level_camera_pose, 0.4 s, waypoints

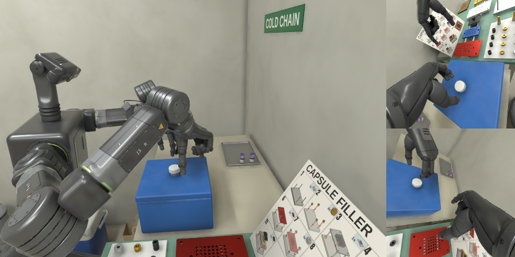R -20 327 582, 0 100 0, 51 0 86, 59, tips 15 -3 124, 15 97 125, 6 44 75, -10 40 66, -21 39 60. L -113 373 763, 0 100 1, -72 -1 69, 51, tips 15 -14 125, 24 -79 125, 6 -80 125, -10 -41 62, -21 -39 56. Base. Camera 628, -2 36 93, 100 6 0
R495582396500600500551500586059t500500500i500500500m500500500r500500500l500500500 L472593441500600501428499569051t500500500i500500500m500500500r500500500l500500500 B500500500

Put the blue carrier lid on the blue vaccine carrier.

R495582396500600500550500586059l500501499 L465584444500600501428500569051r500501504l500500502
